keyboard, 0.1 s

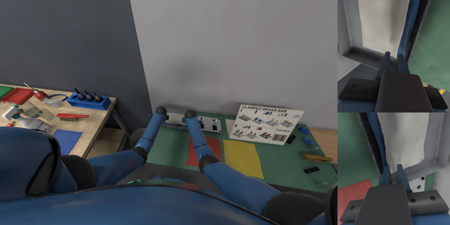R 153 828 481, 5 96 29, 14 -30 94, 17. L -41 828 511, 5 96 29, -15 29 -94, 18. Base. Head 9 54. Camera 1731, 0 81 58, 100 0 0

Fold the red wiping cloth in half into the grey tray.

R> d2 r9 s4 k1 z6 L> d2 r9 s4 k1 z5
